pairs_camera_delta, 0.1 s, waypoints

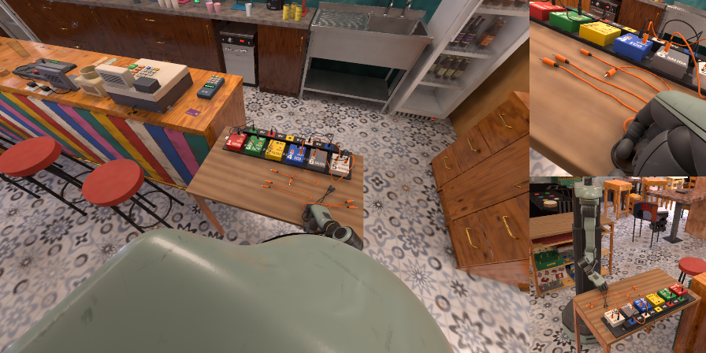R 180 201 795, -34 48 81, 16 -82 55, 5, tips 22 39 128, 24 74 130, 8 52 90, -13 48 80. Base. Head 38 57. Camera 772, 0 -55 -83

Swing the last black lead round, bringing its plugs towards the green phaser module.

position x=+0 y=+0 z=+1 grip=-5 thumb thumb_x=+0 thumb_y=+4 thumb_z=+0 index index_x=+0 index_y=-6 index_z=+0 middle middle_x=+0 middle_y=+0 middle_z=+0 ring ring_x=+0 ring_y=+0 ring_z=+0 | base forward=+0 left=+0 turn_left=+0.0 | head pan=-0.1 tilt=+0.0
